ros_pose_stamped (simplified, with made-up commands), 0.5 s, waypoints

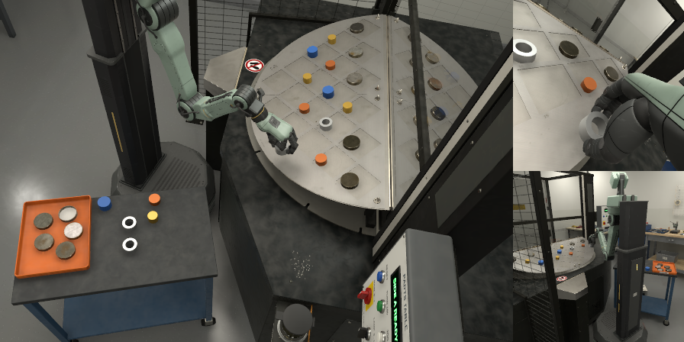R 636 -85 985, 20 2 -98, 98 -7 20, 45, tips 19 22 149, 31 86 150, 8 87 150, -13 52 67. Base. Camera 842 -1142 2292, -15 56 -81, 92 39 9
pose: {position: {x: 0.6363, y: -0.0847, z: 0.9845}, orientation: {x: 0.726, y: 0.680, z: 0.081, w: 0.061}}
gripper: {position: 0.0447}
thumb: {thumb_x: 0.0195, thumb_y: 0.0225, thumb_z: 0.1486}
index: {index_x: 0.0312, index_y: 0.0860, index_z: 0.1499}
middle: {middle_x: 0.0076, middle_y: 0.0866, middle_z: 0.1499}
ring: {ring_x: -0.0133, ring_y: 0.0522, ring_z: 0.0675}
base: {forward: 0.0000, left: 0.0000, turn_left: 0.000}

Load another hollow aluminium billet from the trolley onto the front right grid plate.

pose: {position: {x: 0.6823, y: 0.0161, z: 0.9781}, orientation: {x: 0.671, y: 0.731, z: 0.105, w: 0.072}}
gripper: {position: 0.0302}
thumb: {thumb_x: 0.0227, thumb_y: 0.0606, thumb_z: 0.1374}
index: {index_x: 0.0289, index_y: 0.0666, index_z: 0.1448}
middle: {middle_x: 0.0072, middle_y: 0.0672, middle_z: 0.1435}
ring: {ring_x: -0.0133, ring_y: 0.0523, ring_z: 0.0675}
base: {forward: 0.0001, left: 0.0001, turn_left: 0.000}
